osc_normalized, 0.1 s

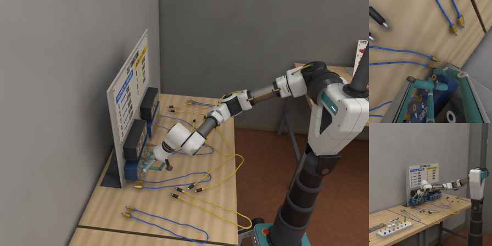R 760 -52 66, 49 -10 -87, 86 -15 50, 35, tips 0 41 169, 13 8 200, -14 8 199. Base. Camera 671 849 1052, -7 -79 -61, -100 6 3

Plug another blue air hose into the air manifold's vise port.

[-0.002, -0.005, -0.002, 0.000, 0.000, 0.000, 0.59, 0.000, 0.000, 0.000, 0.000, 0.000, 0.000, 0.000, 0.000, 0.000, 0.000, 0.000, 0.000]
